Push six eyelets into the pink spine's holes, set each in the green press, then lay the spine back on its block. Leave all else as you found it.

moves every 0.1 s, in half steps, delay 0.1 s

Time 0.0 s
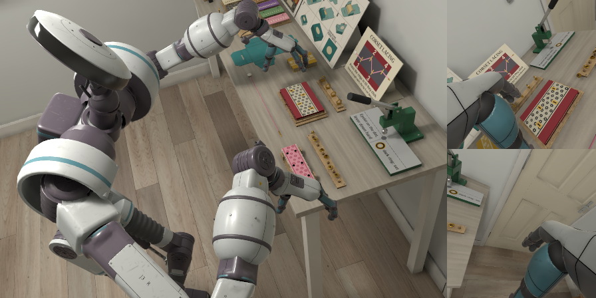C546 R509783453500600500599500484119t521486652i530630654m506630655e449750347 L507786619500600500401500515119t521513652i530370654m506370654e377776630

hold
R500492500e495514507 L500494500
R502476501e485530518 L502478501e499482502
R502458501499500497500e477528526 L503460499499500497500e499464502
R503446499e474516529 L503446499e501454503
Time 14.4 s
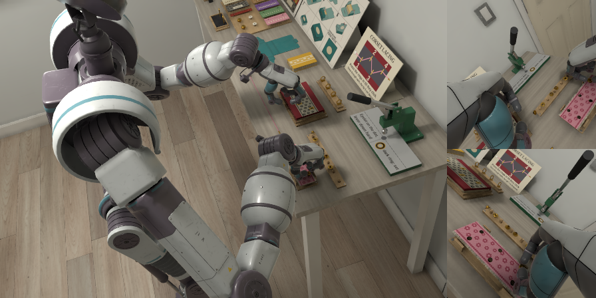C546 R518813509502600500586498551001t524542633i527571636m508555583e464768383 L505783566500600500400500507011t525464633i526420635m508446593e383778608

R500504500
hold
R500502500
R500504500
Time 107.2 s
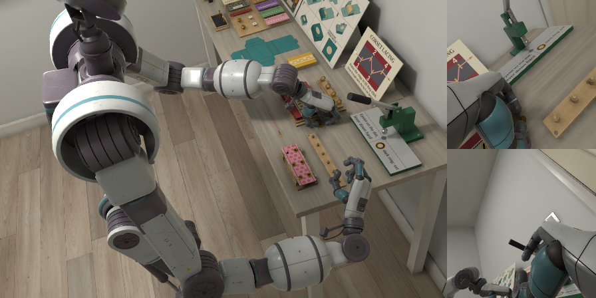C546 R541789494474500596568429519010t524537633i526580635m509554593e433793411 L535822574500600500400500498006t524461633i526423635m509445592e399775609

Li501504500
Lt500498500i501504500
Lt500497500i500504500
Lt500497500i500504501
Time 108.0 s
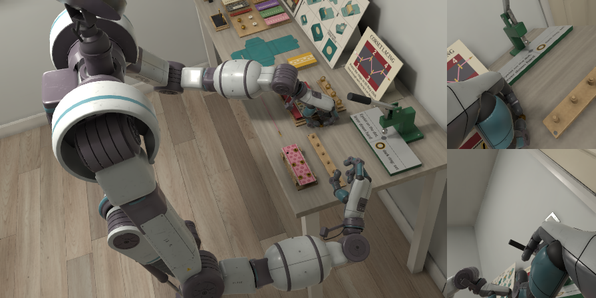C546 R541789494474500596568429519010t524537633i526580635m509554593e433793411 L535822574500600500400500498001t524459633i527428635m509445592e399775609

Lt501494498m500500496
Lt500495498m500500496
Lt500496498i500503499m500500496
Lm500500496
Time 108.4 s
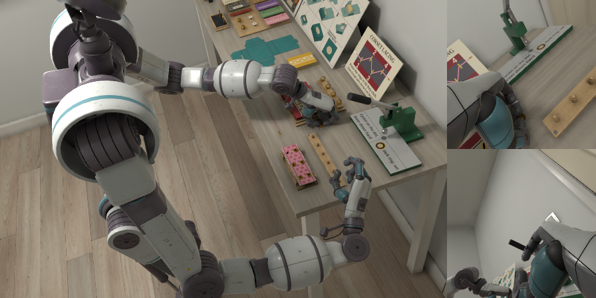C546 R542789494474500596568429519010t524537633i526580635m509554593e433793411 L535822574500600500400500498001t524458633i527428635m509446586e399775609

Lm500500496
L500496500t501495498i501504499m500500496
L500480500i501505498m500499497
L500456500i501504498m500499498
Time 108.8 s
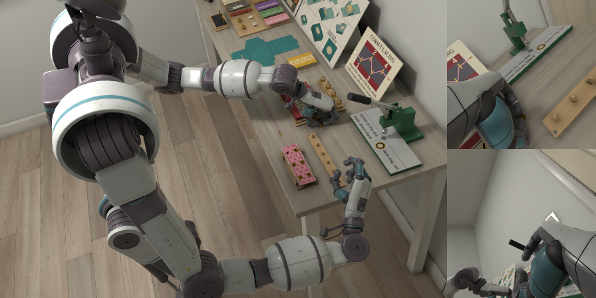C546 R542789494474500596568429519010t524537633i526580635m509554593e433793411 L535822574500600500400500498001t524458633i527428635m509446581e399775609

L500432494497498501500t500498499i500502499m500499499
L497424480493496502500m500500501
R500502500 L492432454485492505500i500503499m500500502
L487446429476488508500t500497499
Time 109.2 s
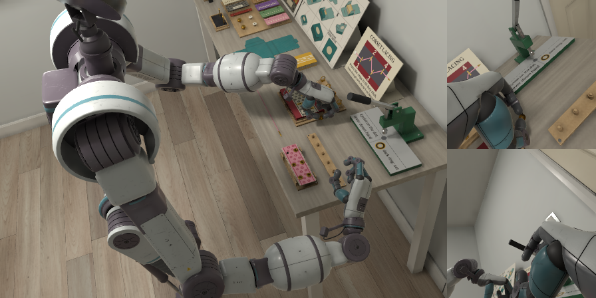C546 R542789494474500596568429519010t524537633i526580635m509554593e433793411 L534807571500600497400500495001t524458633i527428635m509445580e402773610

L487456411471486508500t500496498i501504498
L485460404469486508500m500500499
L484462402469484508500m500500498
L483462404469484509500t500497499
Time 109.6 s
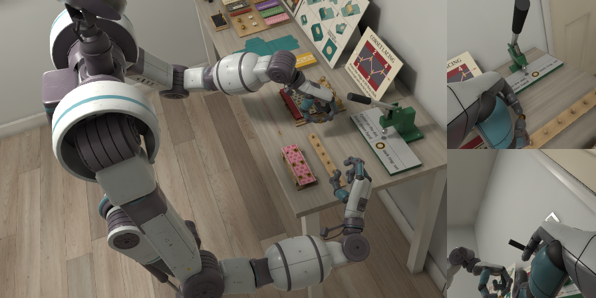C546 R542789494474500596568429518010t524537633i526580635m509554593e433793412 L531798551496597475401493486001t524458633i527428635m509445581e405779600

L483462404469484509500t500498500i500502499m500499500
L484464408469484508500m500500502e508526445
L485470417469484508500t500498499m500501503
L488476436467484509500t500497499i500503499
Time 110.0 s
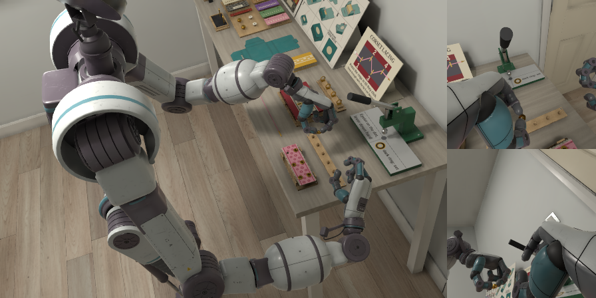C546 R542789494474500596568429519010t524537633i526580635m509554593e433793412 L528790530495589454404483477001t524458634i527428635m509445581e406785588

L493488463467484509500m500500502
L496498488467484509500
L499504502467484509500
L498506506467484509500
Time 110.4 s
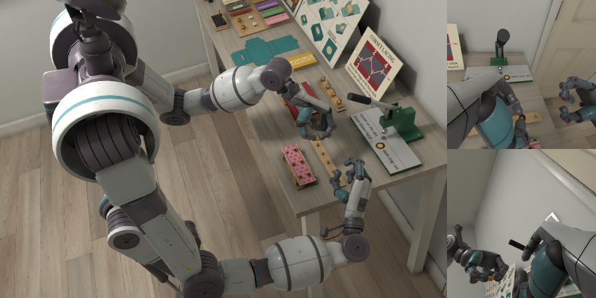C546 R542789494474500596568429519010t524537633i526580635m509554593e433793411 L526787522497574433409471471001t524458634i527428636m509445583e402790580

L498506506467482507500
L499508504467482507500
L499508502465482508500
L499506504467482509500
